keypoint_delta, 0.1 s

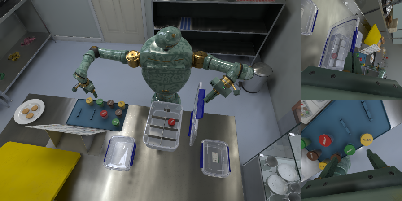R -520 1027 797, 1 100 -1, -86 1 51, 85. L 246 778 533, -69 64 -35, -71 -69 13, 2. Base. Camera 1204, -5 82 57, 100 7 0

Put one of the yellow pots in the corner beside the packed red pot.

R453518517498502499500500502 L500500500504503499497496500 B500500500
